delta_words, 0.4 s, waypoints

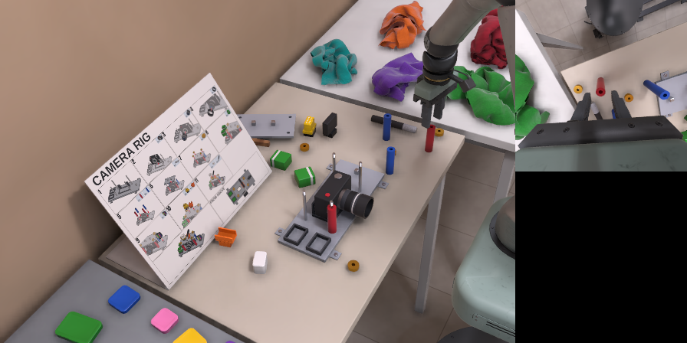R 342 958 1187, 0 100 0, -75 0 -66, 38. Base. Camera 1063, -7 68 73, 99 10 0

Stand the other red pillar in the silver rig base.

R right 1 down 48 near 1 tipaway 0 open 1
